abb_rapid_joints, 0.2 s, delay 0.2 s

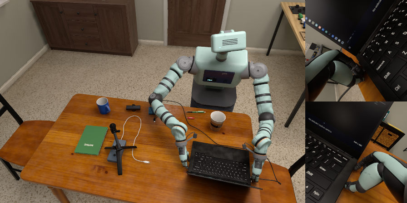R joints 71 45 -47 82 67 -66 76, 695 -130 13, 2 34 -94, 100 -5 0, 22, tips 13 15 105, 13 63 105, 5 37 62. L joints 61 25 -11 77 44 -92 39, 714 218 14, 6 12 -99, -99 12 -4, 7, tips 12 -29 104, 17 -49 105, 4 -48 105. Torso joints 123. Base. Camera 1382 -144 1151, -70 -17 -69, -20 98 -4
T_ROB_R: MoveAbsJ [70.6,45.3,-47.3,81.5,67.0,-65.6,75.7], vmax, fine, tool0;
T_ROB_R: g_MoveTo 21.6;
T_ROB_R: Set_thumb [12.8,15.5,104.6];
T_ROB_R: Set_index [12.9,62.7,105.3];
T_ROB_R: Set_middle [5.3,36.6,62.2];
T_ROB_L: MoveAbsJ [61.0,25.4,-10.5,76.8,44.0,-92.2,39.1], vmax, fine, tool0;
T_ROB_L: g_MoveTo 6.5;
T_ROB_L: Set_thumb [12.4,-29.1,104.3];
T_ROB_L: Set_index [16.7,-48.7,105.2];
T_ROB_L: Set_middle [3.5,-47.7,105.4];
Set_torso [122.8];
Set_base [0.0,0.0,0.0];

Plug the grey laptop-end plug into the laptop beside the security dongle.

T_ROB_R: MoveAbsJ [70.6,45.3,-47.3,81.5,66.9,-65.5,75.7], vmax, fine, tool0;
T_ROB_R: g_MoveTo 21.0;
T_ROB_R: Set_thumb [13.2,15.7,104.6];
T_ROB_R: Set_index [12.0,62.6,105.3];
T_ROB_R: Set_middle [5.2,36.7,62.0];
T_ROB_L: MoveAbsJ [61.2,25.1,-10.7,76.8,43.8,-92.5,39.5], vmax, fine, tool0;
T_ROB_L: g_MoveTo 0.0;
T_ROB_L: Set_thumb [15.9,-47.6,97.6];
T_ROB_L: Set_index [16.6,-38.6,101.3];
T_ROB_L: Set_middle [4.1,-38.7,100.8];
Set_base [0.0,0.1,0.0];
